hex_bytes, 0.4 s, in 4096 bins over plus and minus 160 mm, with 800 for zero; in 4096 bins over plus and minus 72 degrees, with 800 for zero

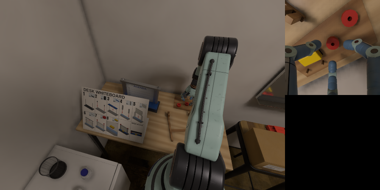R 346 742 598, -1 100 0, -18 0 98, 48, tips 0 -32 146, 28 16 147, -28 16 146. Base. Camera 805, 0 75 66, 100 0 0

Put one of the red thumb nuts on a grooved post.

800808976800800800B408008198007E57EA8038117F27F9800800800
